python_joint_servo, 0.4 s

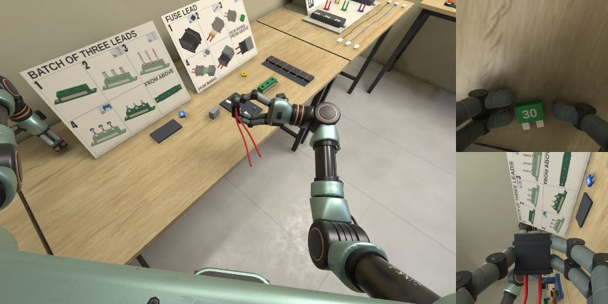R joints 26 -5 80 83 -84 106, 576 31 183, 10 99 -1, 0 -1 -100, 33, tips 0 -24 145, 12 27 147, -12 25 146. L joints 48 46 30 29 -87 -152, 502 674 4, 1 0 -100, 41 91 1, 37, tips 0 28 129, 12 -27 131, -12 -26 131. Torso joints 635. Base. Camera 126 10 605, 56 6 -82, 11 -99 0
right.servo_j([0.454, -0.086, 1.393, 1.445, -1.459, 1.848])
right.gripper.move(0.033)
right.move_thumb(0.000, -0.024, 0.145)
right.move_index(0.012, 0.027, 0.147)
right.move_middle(-0.012, 0.025, 0.146)
left.servo_j([0.841, 0.794, 0.522, 0.502, -1.522, -2.661])
left.gripper.move(0.037)
left.move_thumb(0.000, 0.028, 0.129)
left.move_index(0.012, -0.027, 0.131)
left.move_middle(-0.012, -0.026, 0.131)
torso.move(0.635)
base.move(0.000, 0.000, 0.000)

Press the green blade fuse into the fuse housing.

right.servo_j([0.456, -0.088, 1.388, 1.443, -1.459, 1.847])
right.gripper.move(0.018)
right.move_thumb(0.000, -0.004, 0.137)
right.move_index(0.012, 0.008, 0.141)
right.move_middle(-0.012, 0.009, 0.141)
left.servo_j([0.907, 0.776, 0.408, 0.452, -1.472, -2.700])
left.move_index(0.012, -0.026, 0.130)
